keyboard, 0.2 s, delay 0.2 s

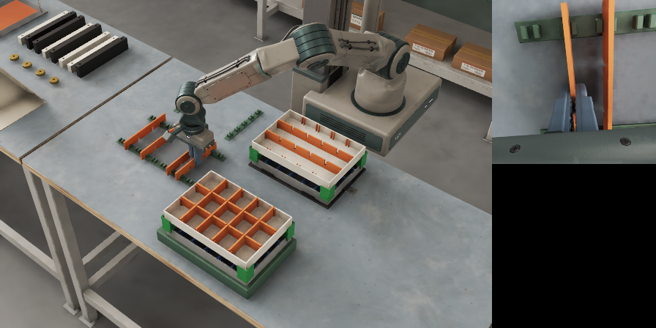R -146 1324 1378, 1 100 -1, -78 2 63, 3. Base. Camera 1345, 0 70 72, 100 0 0

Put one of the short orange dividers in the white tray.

> r9 x3
